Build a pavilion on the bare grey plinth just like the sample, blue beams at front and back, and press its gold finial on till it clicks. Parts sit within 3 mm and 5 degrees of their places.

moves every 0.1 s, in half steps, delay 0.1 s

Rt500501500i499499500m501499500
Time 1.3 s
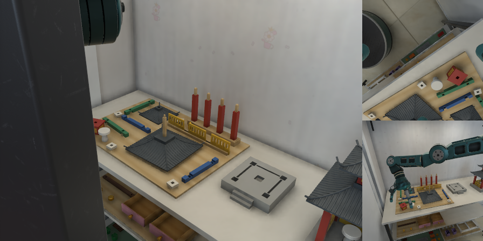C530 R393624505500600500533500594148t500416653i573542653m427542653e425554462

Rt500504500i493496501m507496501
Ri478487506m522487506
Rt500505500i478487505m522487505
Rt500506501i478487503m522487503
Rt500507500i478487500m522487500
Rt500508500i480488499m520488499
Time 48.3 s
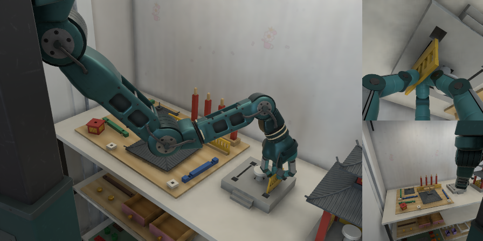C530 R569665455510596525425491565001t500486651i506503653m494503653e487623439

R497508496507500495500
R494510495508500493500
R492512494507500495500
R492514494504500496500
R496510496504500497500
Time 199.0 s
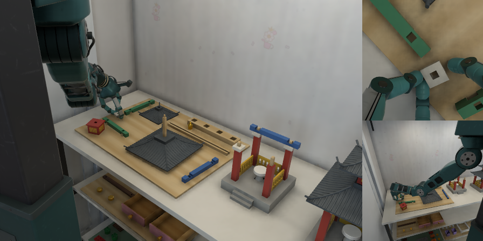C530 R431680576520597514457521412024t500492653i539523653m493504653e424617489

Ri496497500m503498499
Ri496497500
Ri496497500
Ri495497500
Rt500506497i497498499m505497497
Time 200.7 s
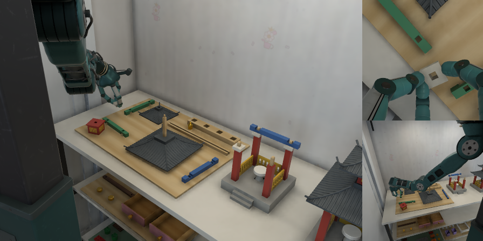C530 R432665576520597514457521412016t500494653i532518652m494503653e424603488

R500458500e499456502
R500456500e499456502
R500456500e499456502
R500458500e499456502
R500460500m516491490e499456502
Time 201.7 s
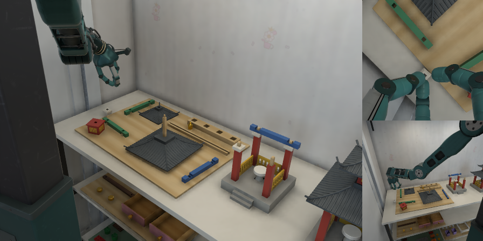C530 R432646576520597514457521412008t500494653i521512650m493504654e424582489

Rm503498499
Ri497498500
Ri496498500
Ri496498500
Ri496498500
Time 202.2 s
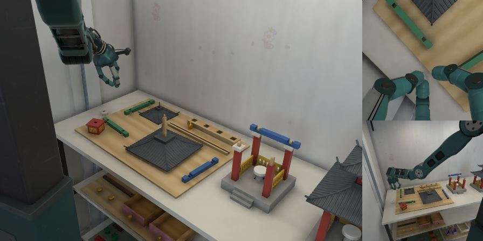C530 R432646576520597514457521412009t500493654i519511652m493504654e424582489

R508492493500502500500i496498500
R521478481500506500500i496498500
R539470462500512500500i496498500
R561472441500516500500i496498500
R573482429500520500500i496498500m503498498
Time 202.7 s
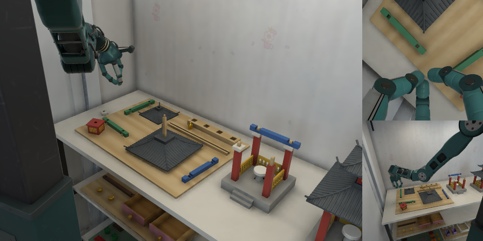C530 R438642570521597513452521415004t500493654i514508652m493504654e426587484

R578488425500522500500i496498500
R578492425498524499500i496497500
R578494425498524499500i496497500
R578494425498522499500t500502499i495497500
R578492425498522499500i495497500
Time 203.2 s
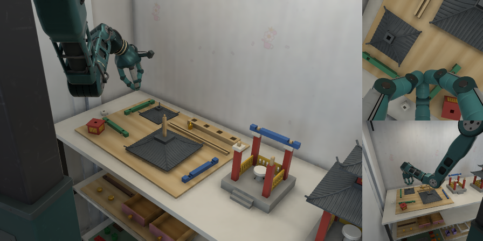C530 R459639550522597509435521427000t500493654i509505653m493504654e434598469

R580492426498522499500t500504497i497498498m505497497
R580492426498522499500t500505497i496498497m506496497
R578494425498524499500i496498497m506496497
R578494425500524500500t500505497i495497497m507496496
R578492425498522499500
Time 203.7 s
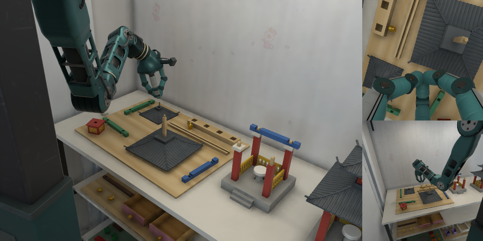C530 R483637527523597503420521444000t500493653i508504653m493504654e440604454

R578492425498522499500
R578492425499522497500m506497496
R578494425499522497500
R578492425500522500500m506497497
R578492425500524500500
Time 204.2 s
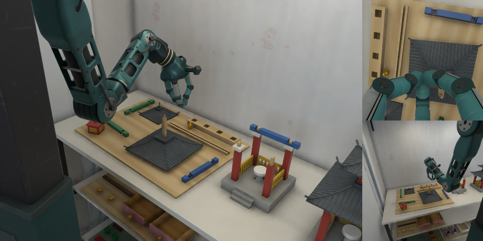C530 R504634507523597498410521462000t500493653i507504653m493504653e445605447

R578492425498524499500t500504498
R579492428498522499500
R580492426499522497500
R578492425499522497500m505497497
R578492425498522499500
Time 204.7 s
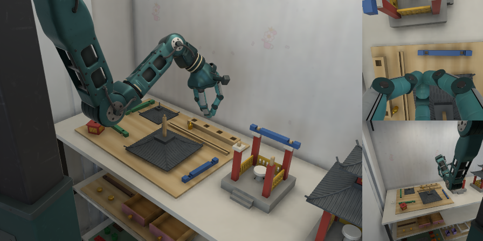C530 R525632486523597493404521481000t500493653i507504653m493504653e451605445

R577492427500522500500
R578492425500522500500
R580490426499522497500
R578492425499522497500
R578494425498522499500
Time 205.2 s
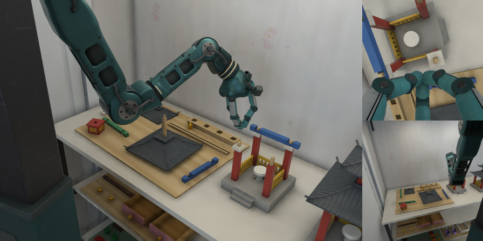C530 R545631468521597489402521500000t500493653i507504653m493504653e460602444

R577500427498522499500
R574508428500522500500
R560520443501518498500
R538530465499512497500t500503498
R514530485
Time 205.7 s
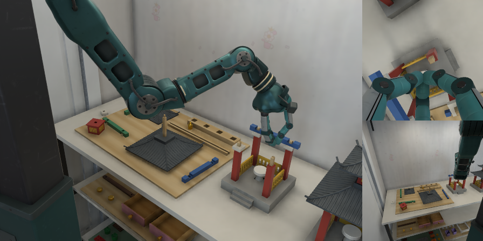C530 R564634449518597485404520519000t500492653i507504653m493504653e475597442

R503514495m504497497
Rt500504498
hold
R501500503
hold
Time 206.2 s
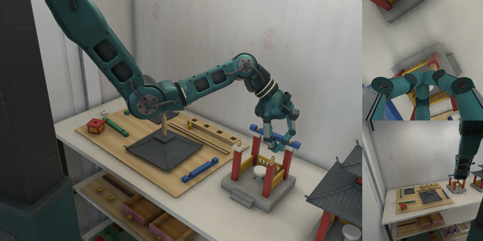C530 R564636448519597485404521519000t500492653i507504652m493504653e475597441

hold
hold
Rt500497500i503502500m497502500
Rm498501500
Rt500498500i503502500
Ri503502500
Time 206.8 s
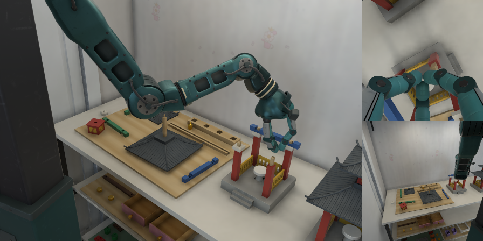C530 R565636449519597485404521519004t500490653i510506652m491505653e475597441

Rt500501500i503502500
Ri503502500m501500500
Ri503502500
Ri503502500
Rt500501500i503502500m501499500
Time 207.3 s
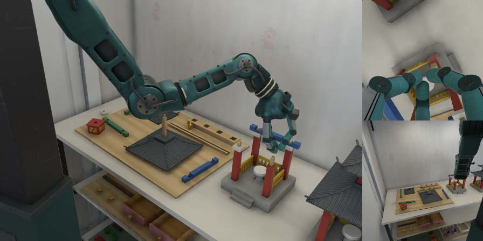C530 R565636449519597485404521519007t500491653i514508652m492505653e475597441

Ri503502500
Ri503502500
Ri503502500
R499498502502500501500i503502499
R497490514507502499500i503502499
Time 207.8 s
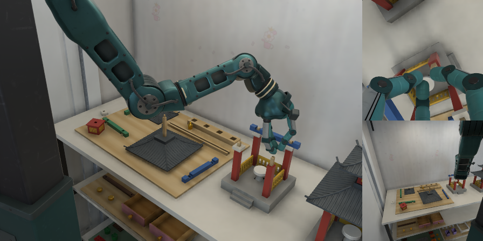C530 R564636449518597485404521519009t500491653i518511652m492505653e475597441

R493482532514504498500i504502500
R488484555526506497500i505503501
R486490569535508497500i505503501
R483494574536508500500i505503501
R481496578538508501500i505503500
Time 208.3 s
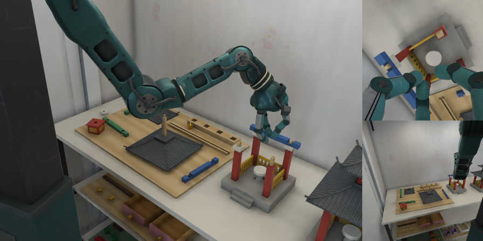C530 R561633464520598508406517529014t500491653i525514652m492504653e474597443

R479496577538510501500i505503500
R478494576537510503500i505503500
R476492575538510505500i505503500
R477490573538510505500i505503500
R477488573537510507500i505503500
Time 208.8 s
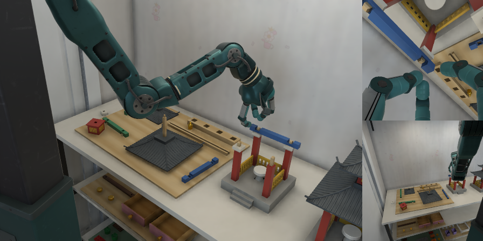C530 R555631486519590539409502542020t500491653i532519652m492504653e470598445

R475486572536510509500i506503500
R473484572536510509500i506503500
R472484569535512511500i505503500
R471480566534512513500
R472478564534510513500
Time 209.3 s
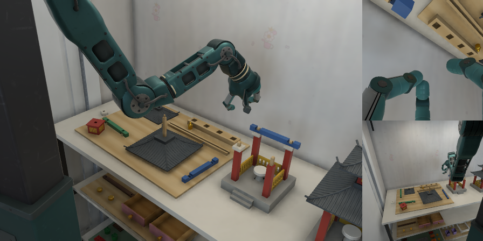C530 R549626504518576562414481548025t500491653i539523652m492504653e468599446

R470478563533510514500
R471478562533512514500
R470476559532512516500
R470476556533512519500
R470476555530512520500
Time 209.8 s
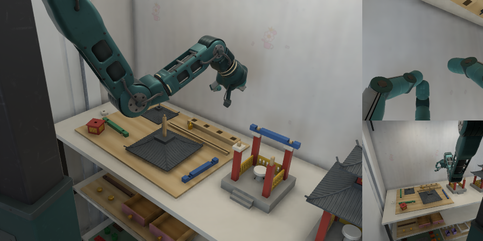C530 R541619522516556581424455547026t500491653i540523652m492504653e465600449

R471476553530512520500
R472474551530512521500
R471476548529512523500
R470476546529512523500
R471478544526512524500
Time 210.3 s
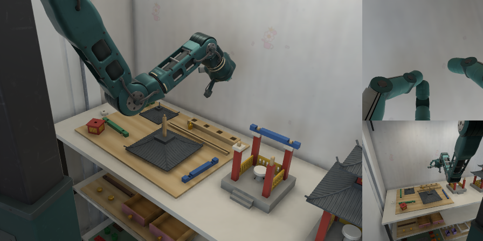C530 R533612536518535592442429539026t500491653i540523652m492504653e463600451

R472476542526512524500
R470478541525510526500
R472480538522510527500
R473480536521512529500
R473482536521512529500
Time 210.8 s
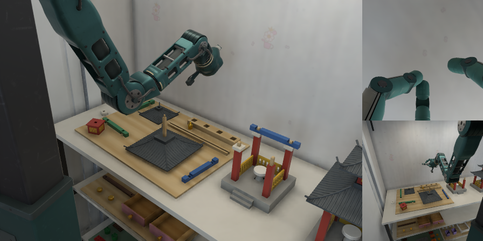C530 R525606547522518596465410525026t500491653i540523652m492504653e461600453

R472484533521512529500
R473486531521512530500
R471488530518510531500
R471490530517510533500
R473492527515510532500
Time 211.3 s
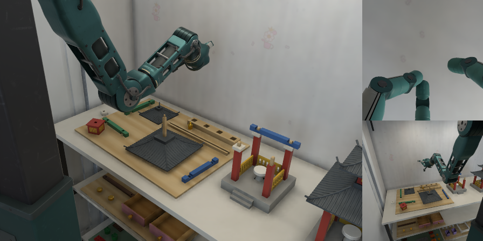C530 R518602556529508595495401510026t500491653i540523652m492504653e458600455

R471494526515510532500
R470496525514510534500
R468498524512510535500
R469500522510510534500
R469502522510510534500
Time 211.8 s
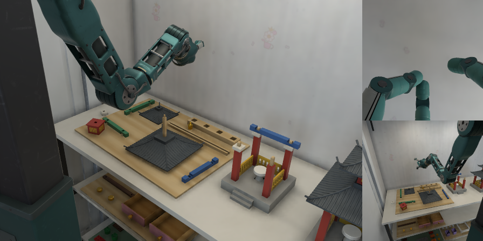C530 R510600563537507593527404496026t500491653i540523652m492504653e456600458

R467502521509510536500
R467504521509510536500
R465506521507508535500
R463510520504508536500
R462510519504508538500
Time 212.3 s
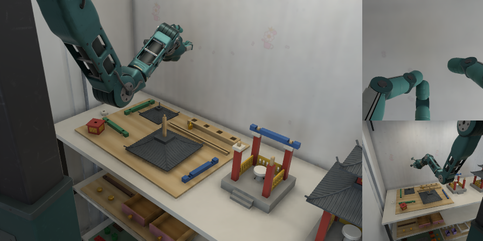C530 R501602568543513589556419485026t500491653i540523652m492504653e454600460

R460512518504508538500
R458512517502508537500
R456512516500506536500
R456514516499506538500
R454514515499506538500
